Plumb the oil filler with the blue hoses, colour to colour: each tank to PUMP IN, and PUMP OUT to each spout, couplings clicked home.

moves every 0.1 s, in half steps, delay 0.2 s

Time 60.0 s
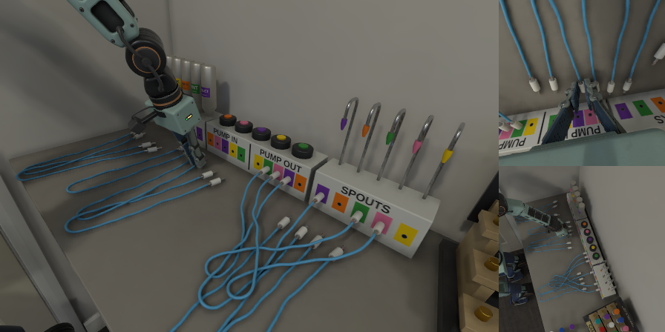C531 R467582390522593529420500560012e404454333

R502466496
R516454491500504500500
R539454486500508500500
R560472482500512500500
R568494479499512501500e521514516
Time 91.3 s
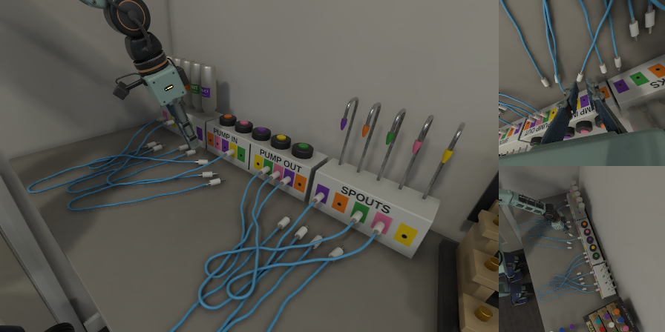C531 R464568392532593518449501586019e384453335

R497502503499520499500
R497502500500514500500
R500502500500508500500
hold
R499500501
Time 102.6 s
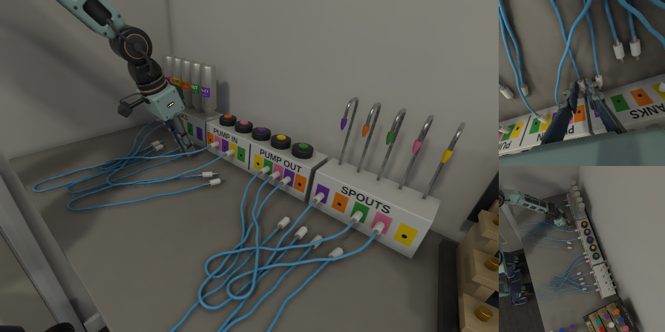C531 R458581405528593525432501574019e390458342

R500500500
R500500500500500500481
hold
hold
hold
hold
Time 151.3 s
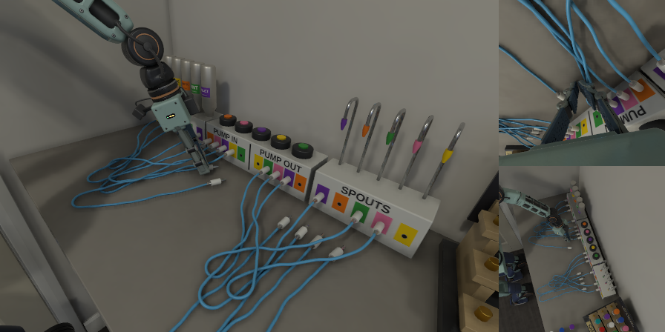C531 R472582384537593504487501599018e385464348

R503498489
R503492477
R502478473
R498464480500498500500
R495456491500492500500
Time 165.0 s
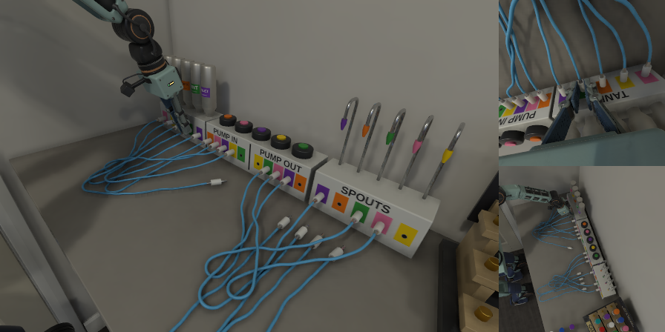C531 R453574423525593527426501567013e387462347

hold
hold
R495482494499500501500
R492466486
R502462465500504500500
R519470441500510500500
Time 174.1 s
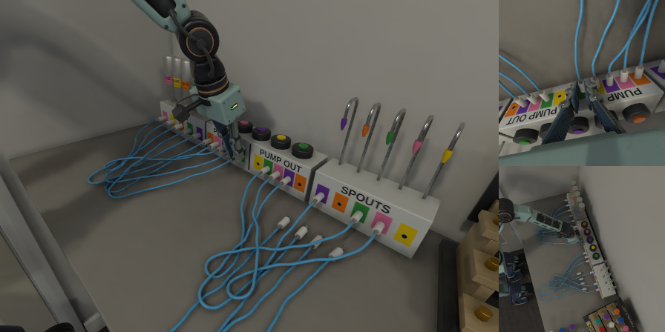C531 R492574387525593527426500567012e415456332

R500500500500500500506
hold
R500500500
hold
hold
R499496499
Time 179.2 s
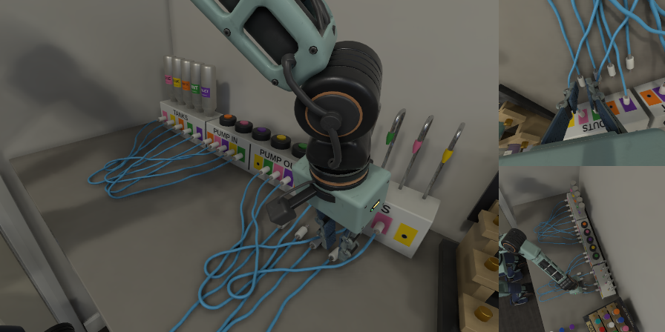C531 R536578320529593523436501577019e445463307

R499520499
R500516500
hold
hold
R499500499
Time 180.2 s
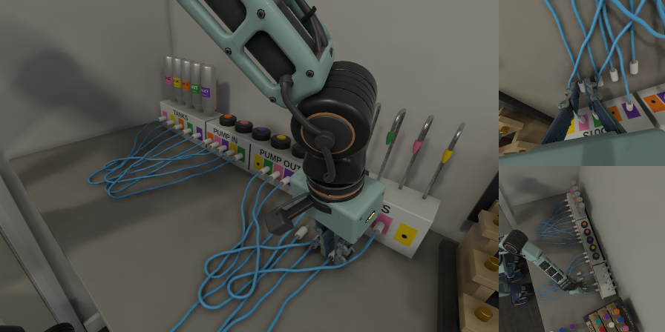C531 R536582320528593523436501577013e446464307

hold
hold
hold
R500486500
R499468499
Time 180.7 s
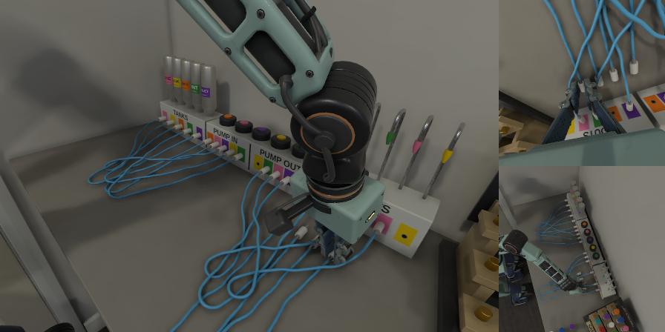C531 R536582320528593523436501577012e446464307

R500448497
R506440497500498500500
R534448495500494500500
R564468492501488501500
R584490490501486501500
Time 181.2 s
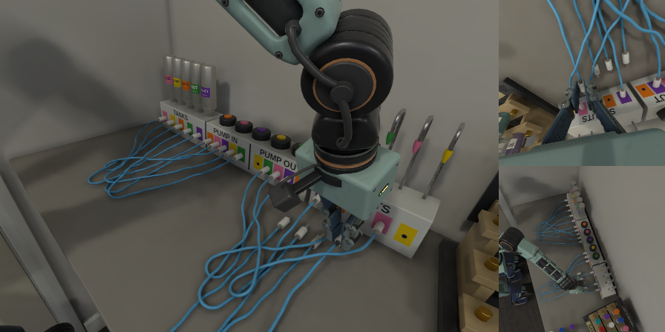C531 R537571319529593523435501576012e442460306

R589500490500486500500
R575510492500488497500
R554518499502492496500
R531524504e525534501
R513524505
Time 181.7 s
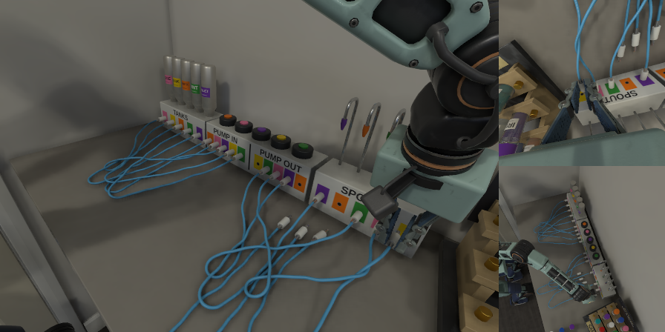C531 R557570316524594526426500568012e457474303

R503516503
hold
hold
hold
hold
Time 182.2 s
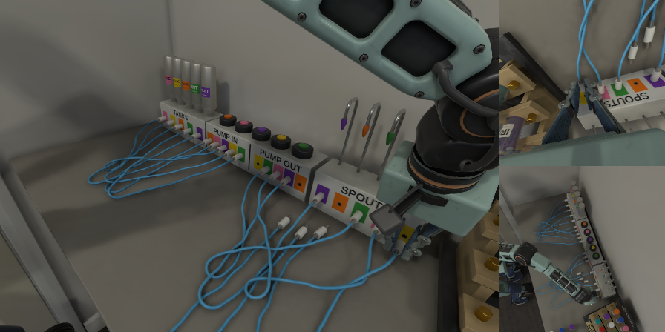C531 R560574317525593527426501567012e460479303

R506500503
R510500507499500501500
R510500510
R508500512
R508500509
R508500509
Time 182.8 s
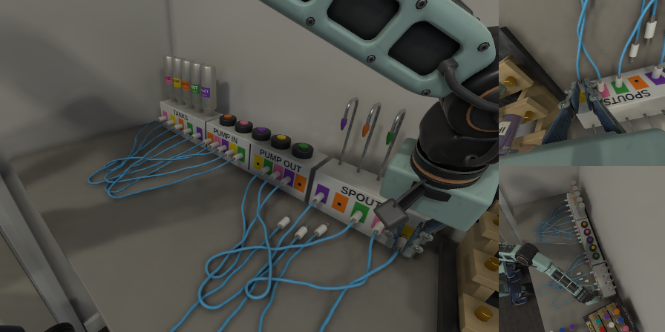C531 R562574319524593526426501567012e461481304

R508500509
hold
hold
hold
R512498513503500497500
R519496520504500496500
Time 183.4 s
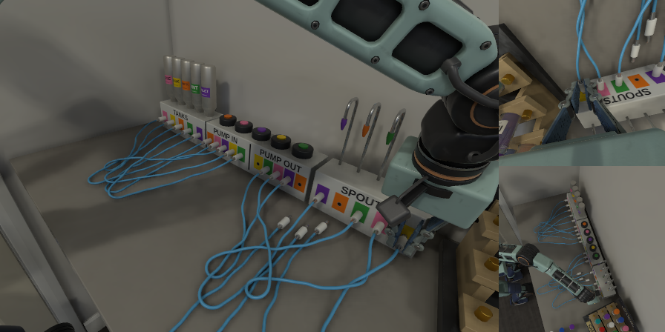C531 R562574319524594526426500567012e462483305

R522494523506500495500
R526494528507500490500
R527492532507500490500
R527492532
R526490530507500490500
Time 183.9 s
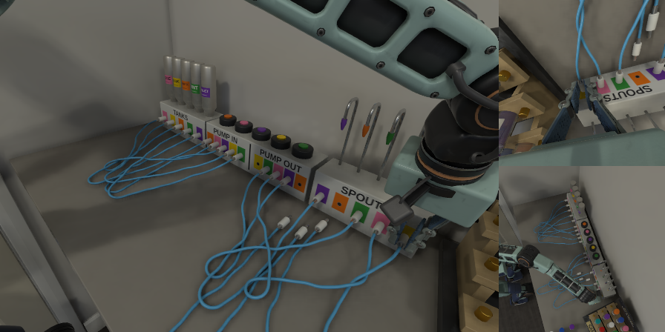C531 R564574321524593527426500567012e463484304

R523492528507500490500
R510494513503500494500
R499498499499500499500
R496498496499500499500
hold
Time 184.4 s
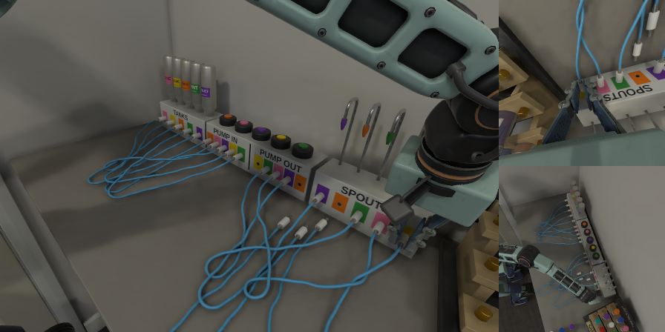C531 R564574321524593527426500567012e463484304

hold
R500498500500500500500
hold
hold
hold
R500500500
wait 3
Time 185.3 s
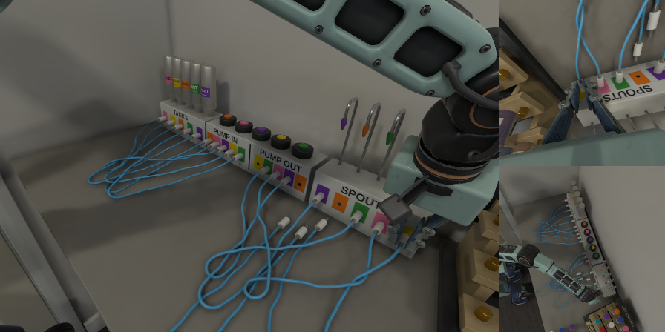C531 R564574321525593526426501567012e463483305

R500500500500500500510
R500500500500500500507
hold
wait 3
R495482494
R486466491
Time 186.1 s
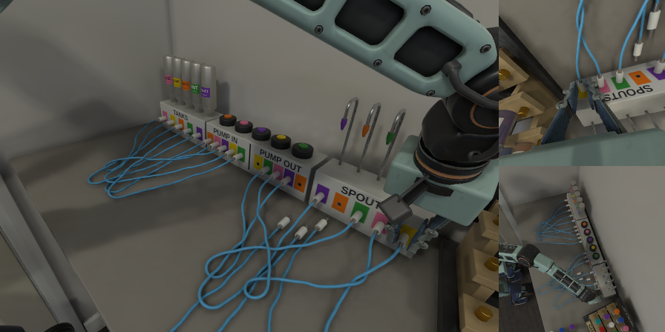C531 R564574321525593526426501567019e463483305

R462462500
R439474517
R419490530
R407502538499500501500
R406508540
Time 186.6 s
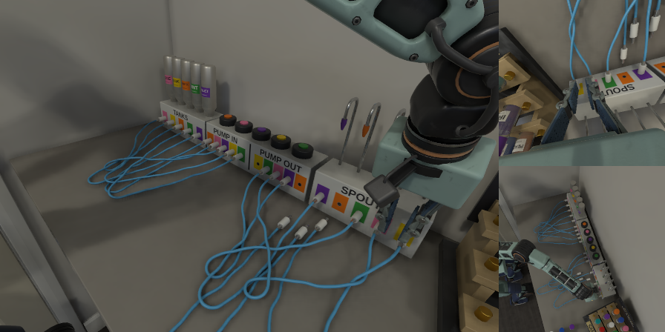C531 R556567322525593527426501567020e456474305

R414510537
R434510526
R458506517
R480502508
hold
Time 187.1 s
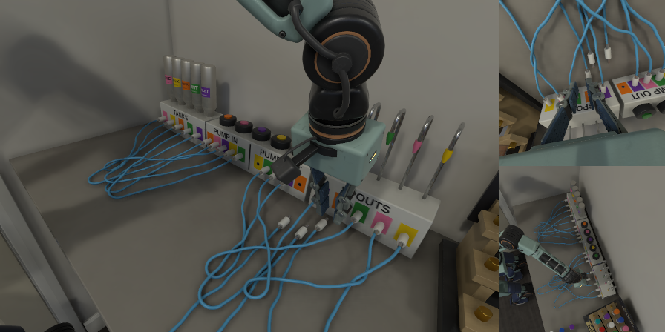C531 R534569331526593526426501567020e440460309

R500500500
hold
R501502501
R507510504
R511522509500502500500
R511536512500504500500
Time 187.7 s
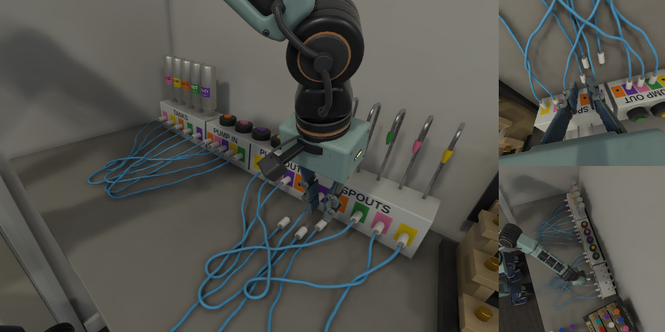C531 R531569332525593526426501567020e439459309

R510542513e521524516
R507538513e518520513
R503530511e514514509
R501524510e511512506
R504520507e510512505
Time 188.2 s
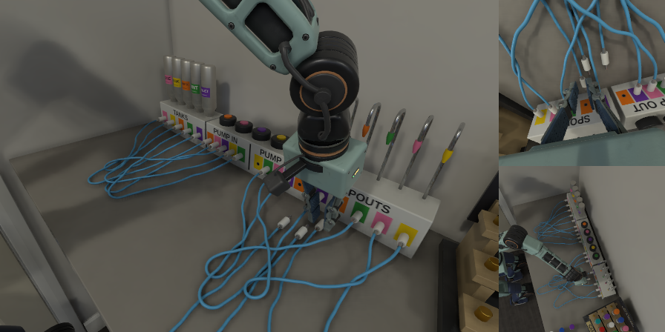C531 R534578335525593526427501568020e444464312

R503512503e507508502
Re503502500
hold
hold
R500500500501500501481
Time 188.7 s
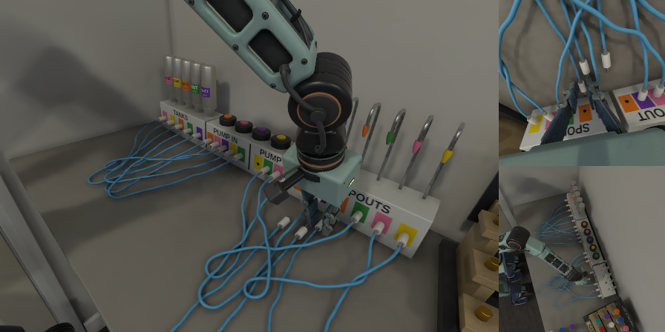C531 R534582337525593526427501568019e446466313

hold
R500500500500500500500
hold
hold
hold
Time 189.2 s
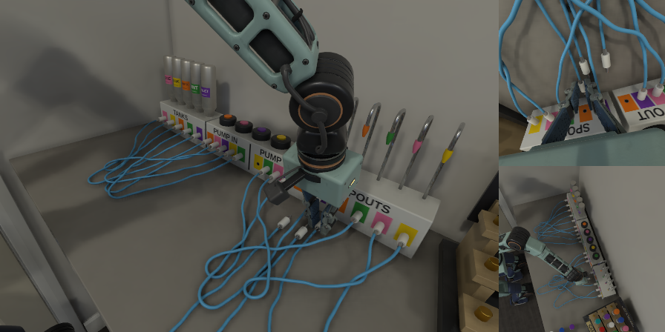C531 R534582337525593526427500568013e446466313

hold
hold
R499484499
R499464499
R494442500
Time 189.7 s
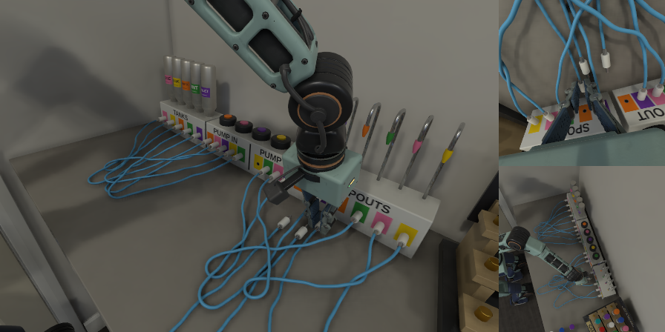C531 R534582337525593526427500568012e446466313

R487436507
R465452530500498500500
R442474555
R430490569
R426498570499498501500
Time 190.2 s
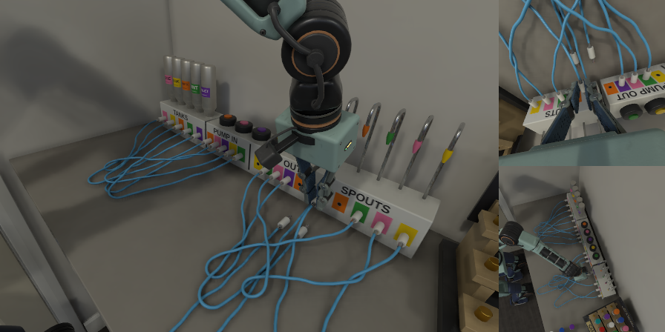C531 R529569341525593527427500568012e438459312

R427500569e453484528
R429500570
R426500573
R427502569500498503500
R440508559
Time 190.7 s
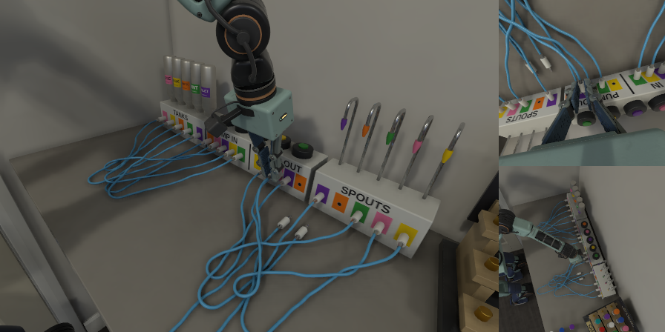C531 R510568360525593526426501567012e425454319

R458518545
R479526528
R497528511
R503518503
hold
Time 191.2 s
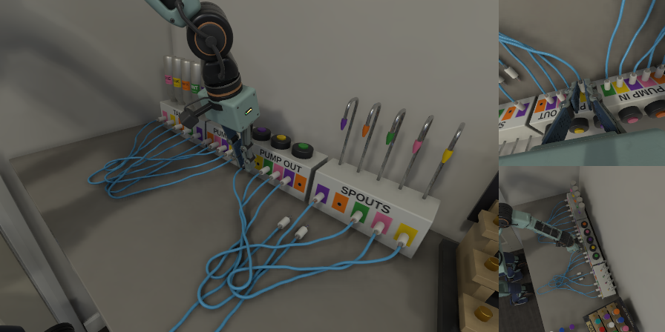C531 R498572373523594526425500567012e418453324

R500500500
hold
hold
R503500500500500497500
R506500500
R506500503
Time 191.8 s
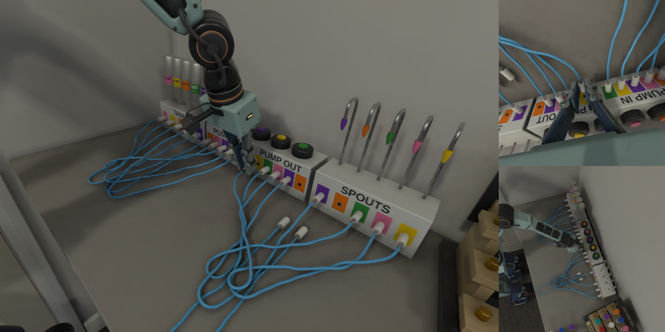C531 R499574373523594527425500567012e420454325

R507500507
R508500509
R508500509
R508500509
R507500510
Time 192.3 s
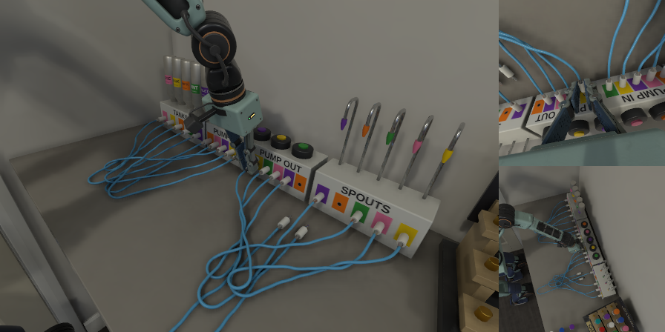C531 R500574374524593527425501567012e421455326

R507500510
hold
hold
R514500515503500497500
R518498522504500496500
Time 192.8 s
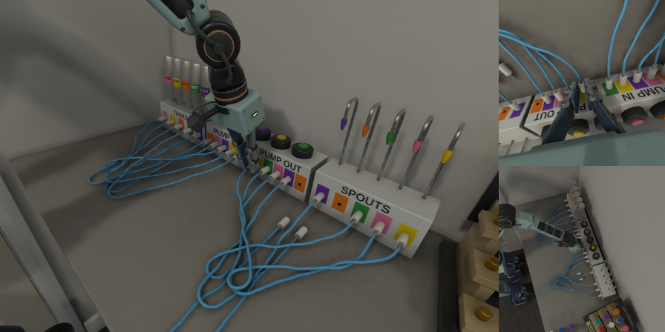C531 R501574375524594526425501567012e421456327

R522496526506500495500
R526494530507500493500
R529492533509500492500
R530492535
hold
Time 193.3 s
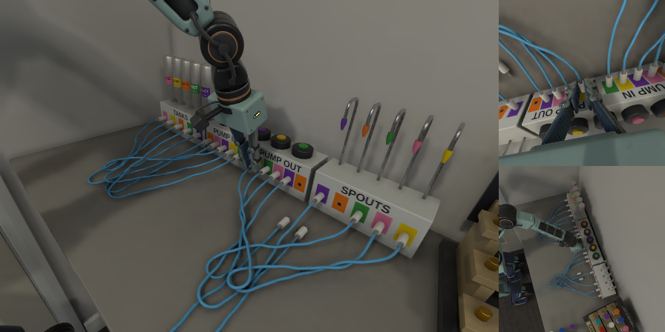C531 R503574377524593527425500567012e422457328

R523492528
R512496513504500493500
R499498499502500496500
R496500496501500499500
hold
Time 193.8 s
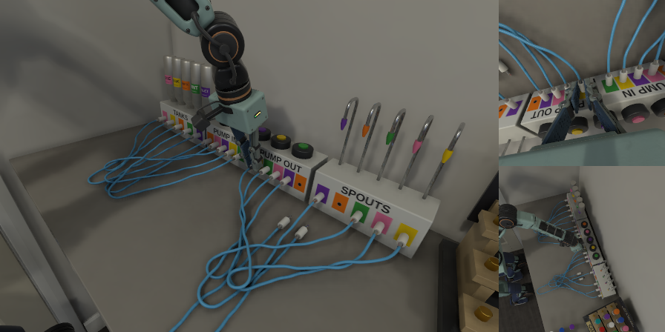C531 R503574377525593526426501567012e422457328

hold
R500500500500500500500
hold
hold
hold
R499500499500500500510
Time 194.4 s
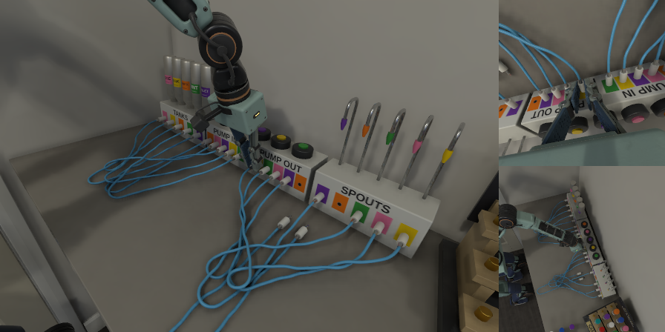C531 R503574377525593527426501567012e422456327

R499500499500500500507
hold
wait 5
R501498501
R501498501499500501500
hold
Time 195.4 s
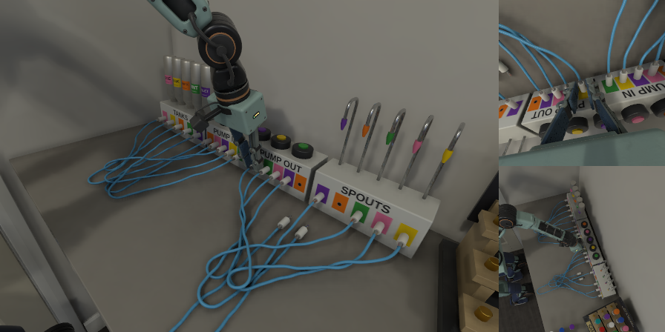C531 R503574377525593527426501567020e422456327

hold
hold
R496484496
R493468487500500500497
R500462467
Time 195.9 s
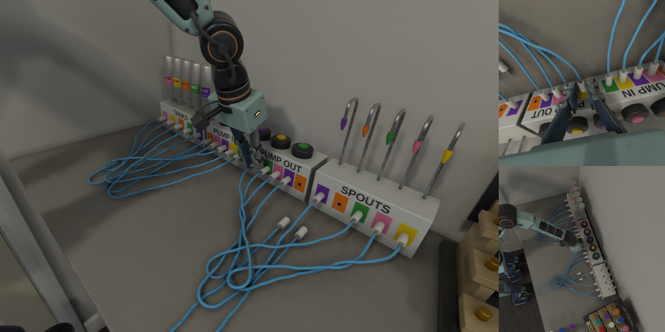C531 R503574377525593527426501567019e422457327

R513468449500500500496
R530482427
R541498415500498500497
R544508409
R545508408
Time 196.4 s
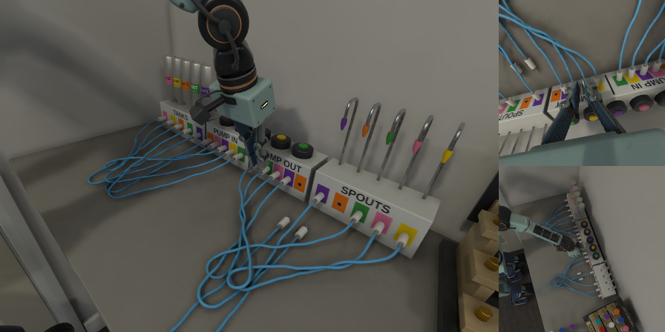C531 R506566364525593527426501567011e420452320

R544506409
R545508411500500500491
R543508415
R538506423
R527504439e520508486
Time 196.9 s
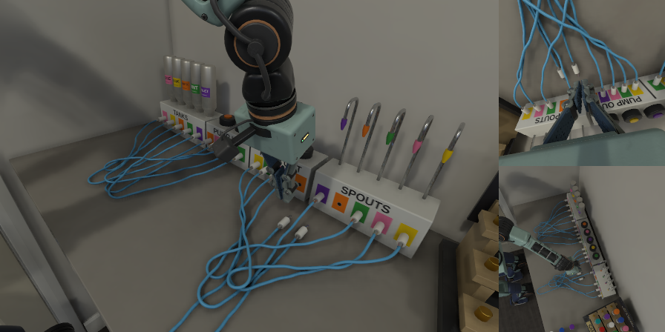C531 R516568341524593527425500566003e429452310

R518504461
R510502482
hold
hold
hold
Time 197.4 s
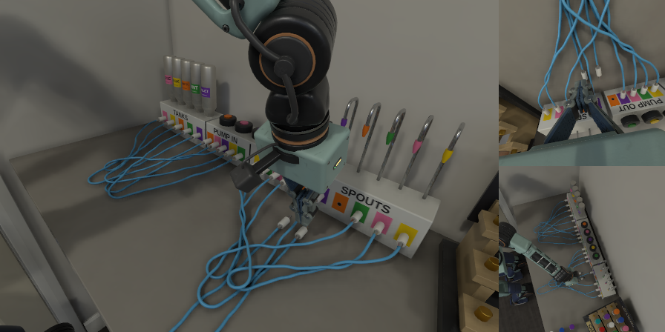C531 R523569327524593527425500566000e434454305

R507512510500496500500
R515524519500494500500
R514536517
R505538511500498500500
R491528511
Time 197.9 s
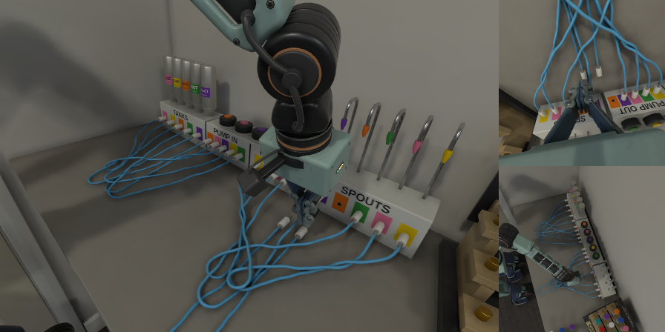C531 R525573330523593528423500564000e436456306

R484516512500500500519
R490506507
R503500497
hold
R500500497
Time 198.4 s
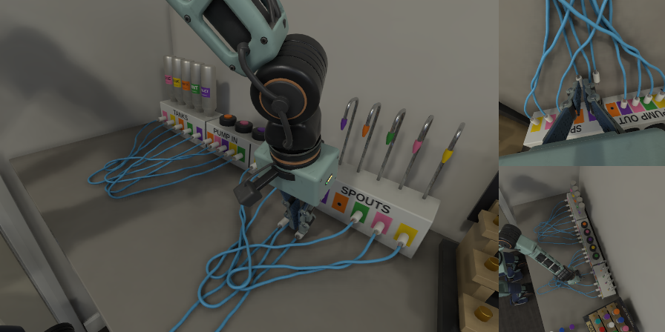C531 R523578332523593528423500564013e439458307

hold
R500500500
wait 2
R500508500
R500518500
R499520499
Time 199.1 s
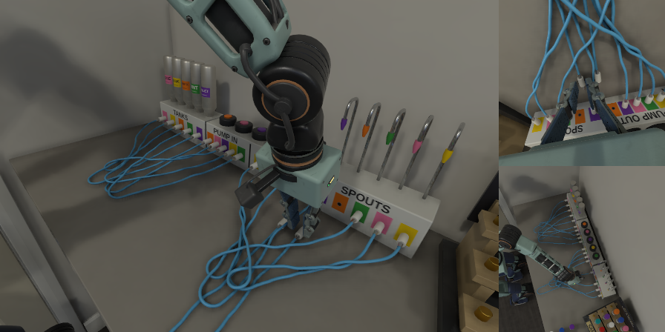C531 R524578331523593528423500564019e439458307

R499516499
R499510499
hold
hold
R500500500500500500481
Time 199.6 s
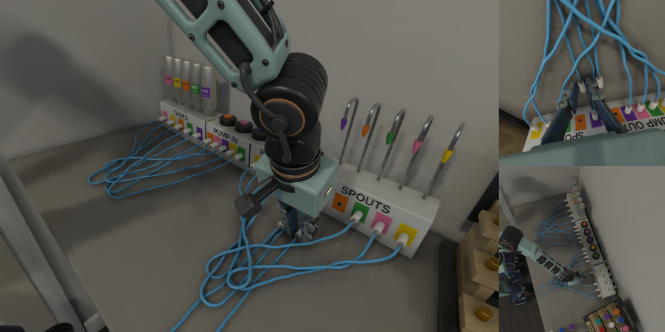C531 R524582331523593528423500564019e441460307

hold
hold
hold
hold
hold
hold
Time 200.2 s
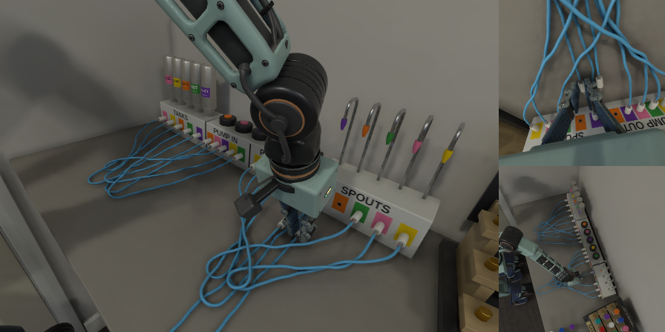C531 R524582331523593528423500564013e441460307

hold
R500484500
R499466499
R499446499
R507438502
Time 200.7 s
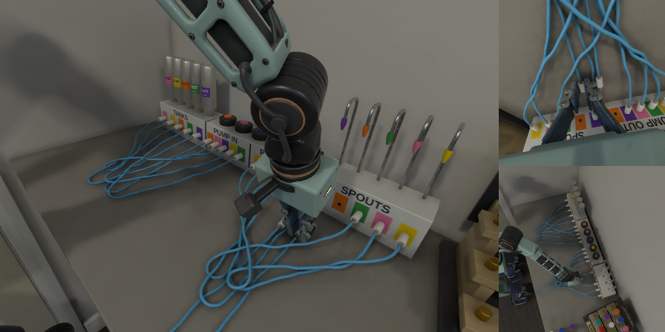C531 R524581331523593528423500564012e440459307

R536450515500502500500
R563474529500506500500
R566502529500506500500
R550518524499504499500
R531524515
